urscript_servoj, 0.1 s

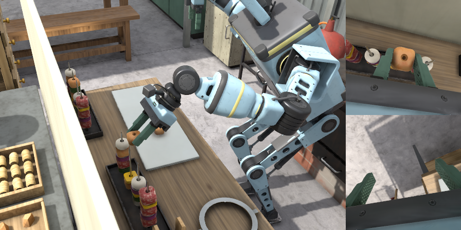R joints 153 53 -76 122 -55 110 -102, 363 -231 236, 0 0 -100, 0 100 0, 110. L joints 136 58 -81 75 -111 70 30, 710 494 214, 69 15 -71, 22 -98 1, 36. Torso joints 278. Base. Camera 770 1260 848, -17 -79 -59, -98 20 2
servoj([2.6623, 0.9321, -1.3199, 2.1345, -0.9546, 1.9206, -1.7884]) # right
rq_move(0) # right
servoj([2.3782, 1.0163, -1.4108, 1.3053, -1.9349, 1.2190, 0.5246]) # left
rq_move(171) # left
set_torso([0.278])
set_base([0.000, 0.000, 0.0000])

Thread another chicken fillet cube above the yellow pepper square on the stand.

servoj([2.3654, 0.9771, -1.4090, 1.2301, -1.9357, 1.1920, 0.4934]) # left
rq_move(175) # left
set_base([0.000, 0.000, 0.0003])
